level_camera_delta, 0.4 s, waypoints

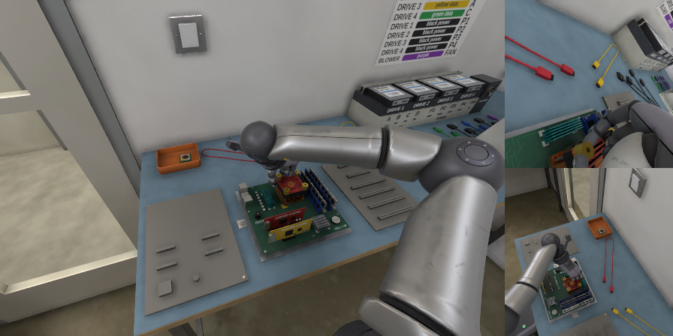R 71 417 418, -1 100 0, 71 1 70, 4, tips 15 27 90, 16 49 92, 6 38 53, -8 36 47. Base. Head -30 42. Camera 475, 0 67 74, 100 0 0

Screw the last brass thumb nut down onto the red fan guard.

R498502499500616499496t501510495i501490495m500500501r500500500 B500500500 E499500
